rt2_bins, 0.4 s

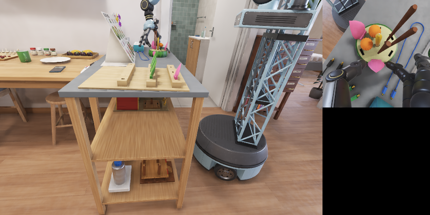R 748 -28 933, -29 19 -94, 56 83 0, 55, tips 0 -40 176, 30 107 170, 0 38 178, -30 111 168. Base. Camera 262 1193 1072, 27 -83 -48, -94 -33 5

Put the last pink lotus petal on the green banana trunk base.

0 135 127 180 127 127 130 159 128 127 128 128 137 122 128 129 128 128 133 124 128 128 128
